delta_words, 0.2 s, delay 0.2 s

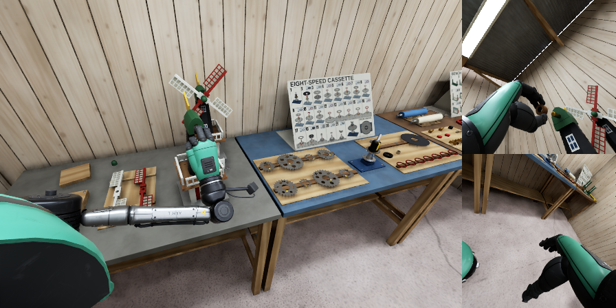R 446 675 -208, 0 100 1, 48 -1 88, 96, tips 15 -12 123, 21 106 124, 4 106 125, -13 107 122, -28 104 102. L -91 297 509, -39 0 92, 0 100 0, 16, tips 16 -31 124, 24 -62 125, 7 -63 125, -10 -43 56, -22 -42 51. Base. Head 29 34. Camera 1467, 0 58 82, 100 1 0

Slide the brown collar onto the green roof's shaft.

R right 0t500500500i500500500m500500500r500500500l500500500 L right 3 down 6 away 22 tipaway 0 close 15t501486495i499508498m500507497r500500500l501501501 B500500500
